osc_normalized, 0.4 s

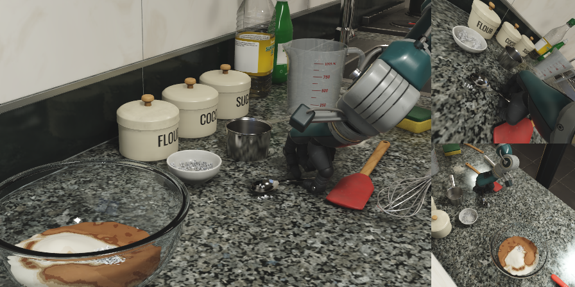R 432 -475 -2, 3 -12 -99, 21 -97 12, 6, tips 17 32 106, 18 62 108, 7 43 74, -10 40 66, -22 39 59. Camera 747 263 391, -21 -90 -38, -98 22 2

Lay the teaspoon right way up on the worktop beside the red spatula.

[-0.007, -0.004, 0.000, 0.002, 0.002, 0.014, 1.00, 0.000, 0.033, -0.001, 0.005, -0.044, 0.001, 0.000, 0.000, 0.000, 0.000, 0.000, 0.000, 0.000, 0.000, 0.000]
